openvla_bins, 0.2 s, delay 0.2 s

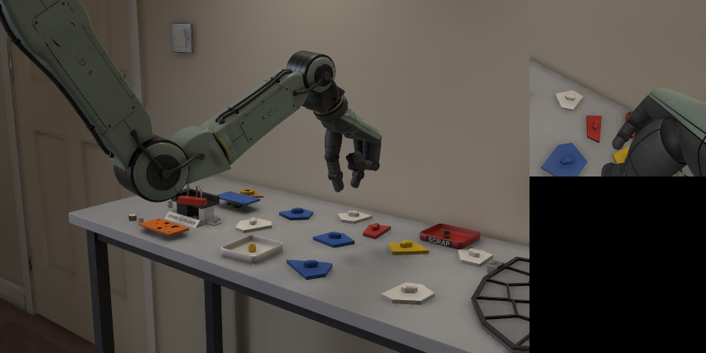R 166 9 1432, -2 96 28, 81 -15 57, 12, tips 20 35 149, 21 78 150, 8 53 90, -13 48 79. Camera 499, -1 -97 -24

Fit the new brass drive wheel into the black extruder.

92 129 123 128 139 131 25 128 128 128 128 128 128 128 128 128 128 128 128
